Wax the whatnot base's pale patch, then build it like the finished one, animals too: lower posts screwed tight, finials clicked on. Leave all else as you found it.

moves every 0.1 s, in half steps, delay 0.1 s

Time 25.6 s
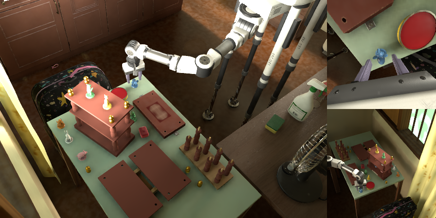C552 R474809541500600500408500460057e561749515

R500546500e501514503
R500532500e501512503
R500516500
hold
hold
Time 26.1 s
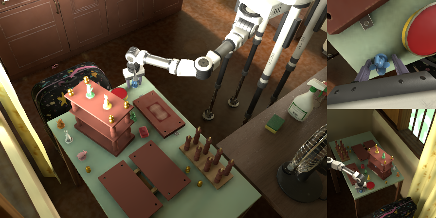C552 R474818541500600500408500460057e561753516

R500500500500500500460
R500500500500500500460
R500500500500500500460
hold
R500500500500500500460
R500500500500500500462
hold
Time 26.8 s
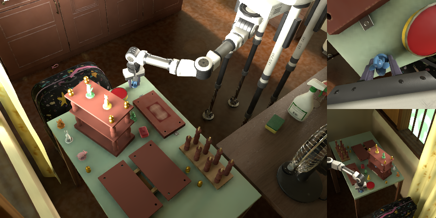C552 R474818541500600500408500460037e561754516

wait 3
R500484500
R500466500500498500500
R504432495500488500500
R510408485500476500500e509454482
R529408460500456500500
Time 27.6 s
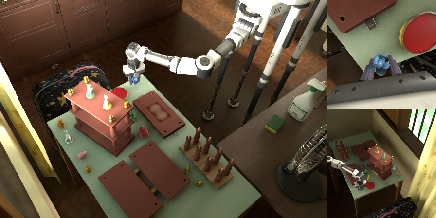C552 R475808540500600500411500455037e561751515

R547428434501438498500
R562462412501428498500
R571488401501426498500e580502447
R575500396501424498500e583502451
R575500396500422500500
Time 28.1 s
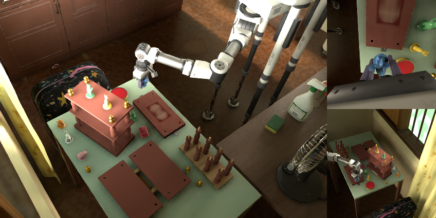C552 R489795519500600500452500412037e576745503

R574502398500422500500
R573500395501424498500e575508471
R573500395501424498500e571504476
R571506399501424498500e567506481
R557534419500424500500e556524489
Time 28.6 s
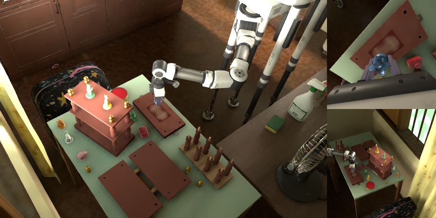C552 R509795492500600500521500402037e597747494

R539562442498428499500e537536497
R520570469498450499500e521534502
R509558488500476500500
R503540497500492500500
R500524500
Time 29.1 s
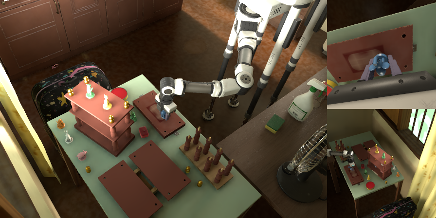C552 R516810481500600500562500421037e606754493

R497512501
hold
R500500500
hold
R500500500500500500518
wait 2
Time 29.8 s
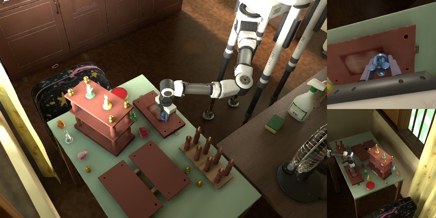C552 R516812481500600500562500422037e606756493

hold
hold
hold
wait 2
R500486500
R500470500
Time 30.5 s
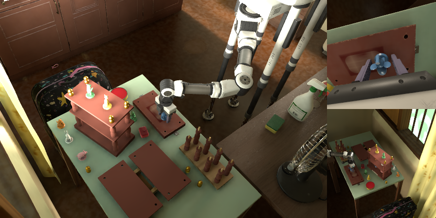C552 R516812481500600500562500422055e606756493

R500452500
R499440502
R499432502e496462494
R499430502e496456494
R500434500
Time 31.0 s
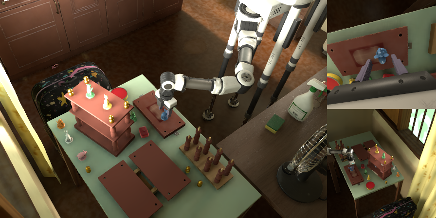C552 R516799481500600500562500422055e606750492

R500442500
R500466500
hold
hold
hold
